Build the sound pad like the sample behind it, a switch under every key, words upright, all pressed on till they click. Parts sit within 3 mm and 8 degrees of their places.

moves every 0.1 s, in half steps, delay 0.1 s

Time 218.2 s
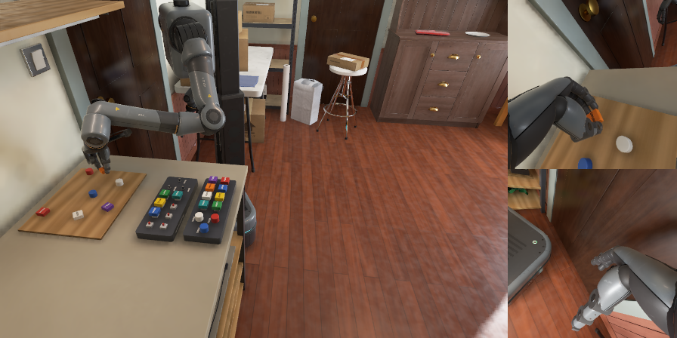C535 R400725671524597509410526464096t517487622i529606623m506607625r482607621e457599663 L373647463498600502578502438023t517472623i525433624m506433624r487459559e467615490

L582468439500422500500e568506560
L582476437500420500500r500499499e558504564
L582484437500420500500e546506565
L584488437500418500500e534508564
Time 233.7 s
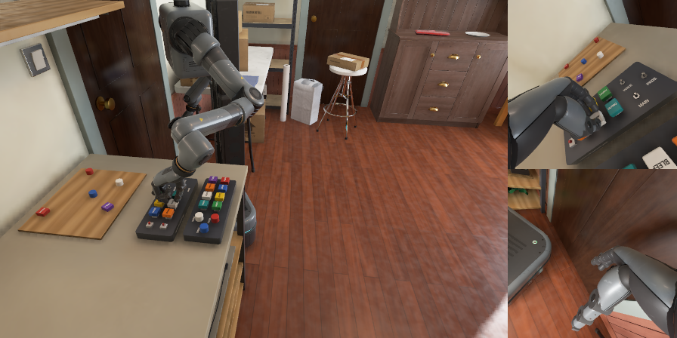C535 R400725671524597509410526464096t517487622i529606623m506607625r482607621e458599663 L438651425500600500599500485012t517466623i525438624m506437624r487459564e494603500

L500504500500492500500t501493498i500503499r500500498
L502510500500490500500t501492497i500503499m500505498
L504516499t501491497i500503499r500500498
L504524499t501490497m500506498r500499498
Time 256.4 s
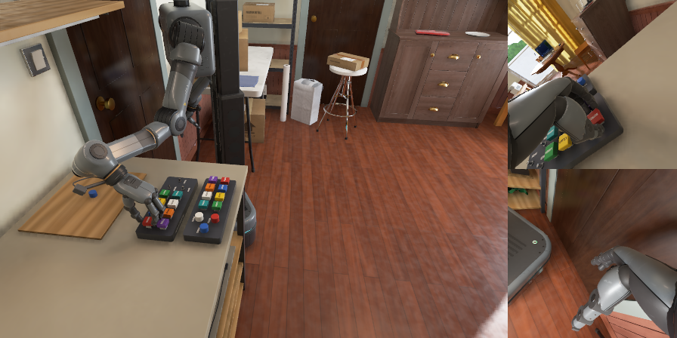C535 R400725671524597509410526464096t517487622i529606623m506607625r482607621e458599663 L424653405508600499402508517030t517478624i526430624m506433624r487458557e425620494

L504496499502500510500i500498500
L506492499504498516500i500498500m500495501
L504490501501498512500i500498500
hold
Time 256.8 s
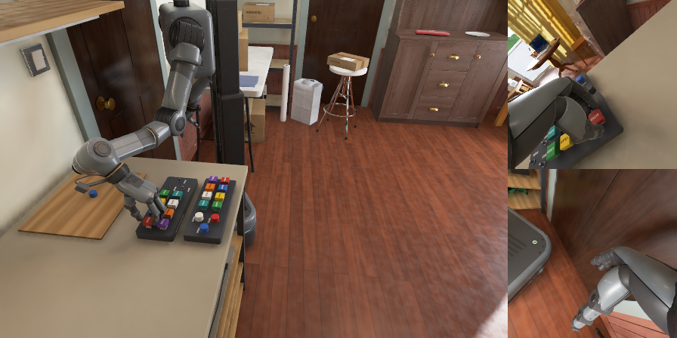C535 R400725671524597509410526464096t517487622i529606623m506607625r482607621e458599663 L424651405500600500401500516032t517478624i526429624m506430624r487458557e425620494

L502498500i500501500m500498501
Li500502500m500499501
hold
L500500500
Lt500497500i500501500m500502500r500502510
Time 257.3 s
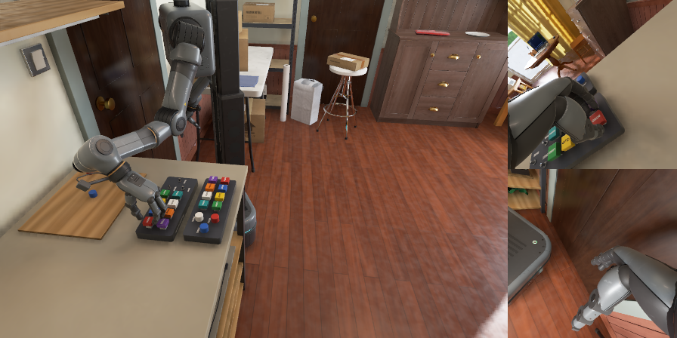C535 R400725671524597509410526464096t517487622i529606623m506607625r482607621e458599663 L425651405500600500401500516032t517478624i526430624m506429625r487458557e425620494

Lt500495500i500504501m500505500
Lt500495500m500506500
Lt500495500i500504500m500506500
Lt500496500i500505500m500505500
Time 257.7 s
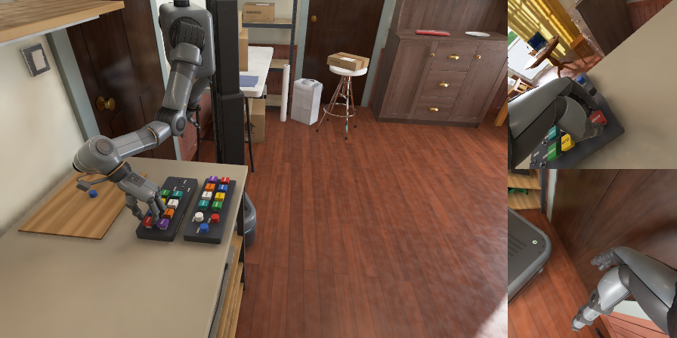C535 R400725671524597509410526464096t517487622i529606623m506607625r482607621e457599663 L424651405500600500401500516022t517473624i525434625m506435625r487460567e425620494

Lt500498500i500502500m500501500
Lt500494498i500504499m500503498r500499499
Lt500492498i500506498m500505498r500499498
hold
Lr500500498
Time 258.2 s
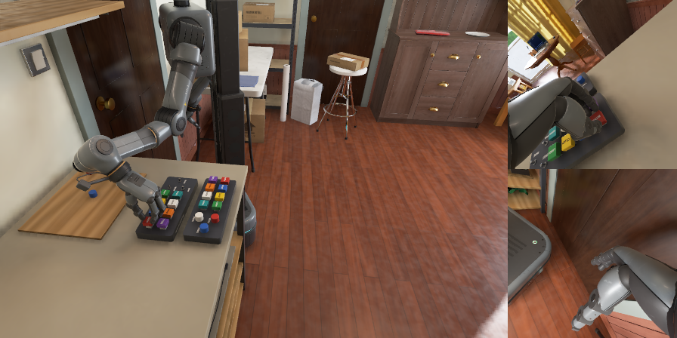C535 R400725671524597509410526464096t517487622i529606623m506607625r482607621e458599663 L425651405500600500401500516013t517467623i525439624m506438624r487459565e425620494

hold
Lt501495499i500503500m500504499r500500498
L498504500500502500500t501494498r500500498
L498508500500504500500t501493498i500504499m500505498r500500498
L498514500t501492498r500499498
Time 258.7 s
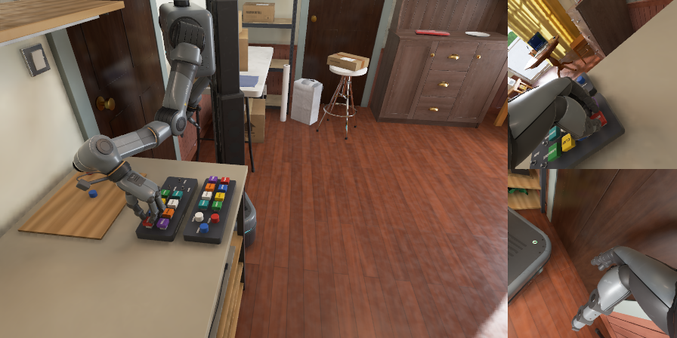C535 R400725671524597509410526464096t517487622i529606623m506607625r482607621e457599663 L425651405500600500401500517012t517467623i525440624m506438625r487459563e425620494

L498522500t501491497i500504498m500506497r500500497
L498532500t501492498i500504499m500505498
L498542500t501493498i500503499r500500497
L499544502504502501500t502490497i500504499m500506498
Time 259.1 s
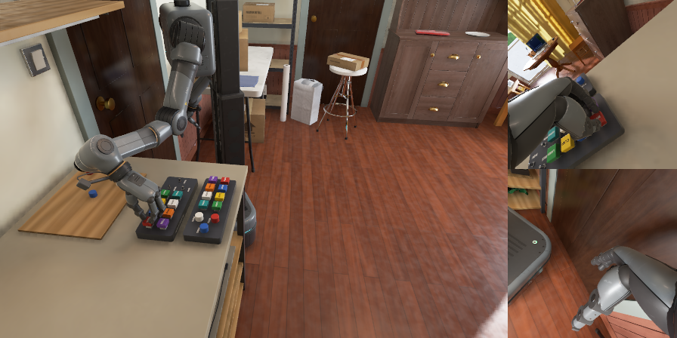C535 R400725672524597509410526464096t517487622i529606623m506607625r482607621e457599663 L425651405500600498402501518012t516467623i525440624m506438624r487459560e425620494

Lt502489497i500505499m500507498r500499498
L498532500t502488497r500499498
L498518500t502486496i499506499m500508498
L498508500t502487496r500499499
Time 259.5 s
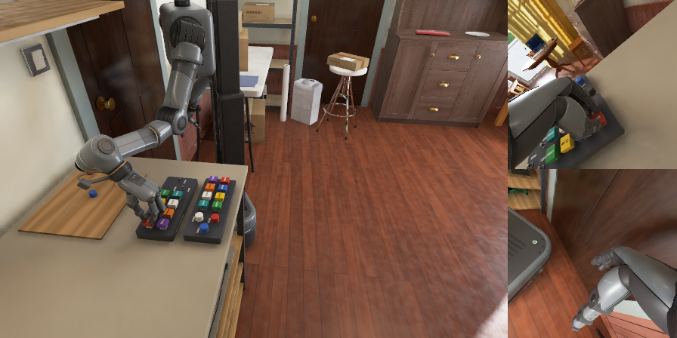C535 R400725672524597509410526464096t517487622i529606623m506607625r482607621e457599663 L425651405500600498402500518012t516467623i525440624m506438624r487458557e425620495

L498502500t502489497i500505499m500507498
L498500500t501493498i500503499m500505498
Lt501495498i500501499m500503498
Lt501497499m500502499
